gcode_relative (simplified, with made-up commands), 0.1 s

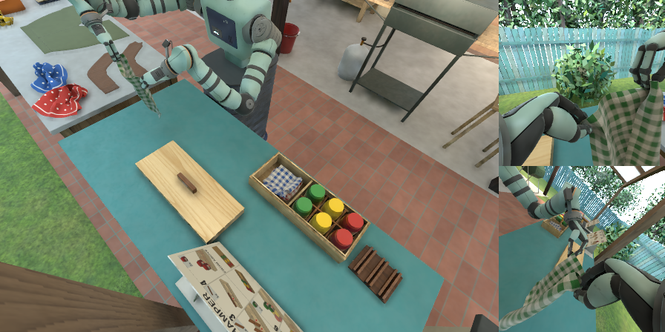R 587 -81 1100, -6 12 -99, 26 96 10, 0, tips 12 39 102, 18 47 104, 3 46 104. L 570 63 1054, 10 -67 -73, -99 -8 -6, 0, tips 13 -35 104, 18 -45 105, 3 -40 104. Base. Camera 883 836 1646, -44 -33 -83, -68 73 7

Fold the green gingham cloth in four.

T1 G91 G1 X-1.4 Y0.8 Z-5.6 A-0.2 B0.8 C-2.8 S0.0
T2 G91 G1 X-0.2 Y2.1 Z7.8 A2.1 B0.0 C-0.7 S0.0
